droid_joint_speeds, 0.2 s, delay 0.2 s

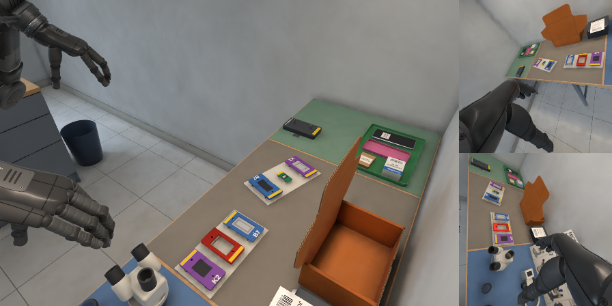R joints 124 23 -80 97 -100 96 -107, 503 -35 1102, 0 0 -100, 100 0 0, 96, tips 15 -12 123, 21 106 124, 4 106 125, -13 107 122, -28 104 102. L joints 104 68 -43 100 82 -109 25, 442 401 1144, 0 0 -100, -100 2 0, 96, tips 15 12 123, 21 -106 124, 4 -106 125, -13 -107 122, -28 -104 102. Torso joints 199. Base. Camera 696 -329 1438, 13 78 -61, 98 -17 -2

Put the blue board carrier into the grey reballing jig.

[0.00, 0.00, 0.00, 0.00, 0.00, 0.00, 0.00, 0.00, 0.000, 0.000, 0.000, 0.000, 0.000, 0.000, 0.000, 0.000, 0.000, 0.000, 0.000, 0.000, 0.000, 0.000, 0.000, -0.61, 0.05, -0.03, 0.03, 0.27, 0.71, -0.80, 0.00, 0.000, 0.000, 0.000, 0.000, 0.000, 0.000, 0.000, 0.000, 0.000, 0.000, 0.000, 0.000, 0.000, 0.000, 0.000, 0.000, 0.000, 0.000, 0.00]
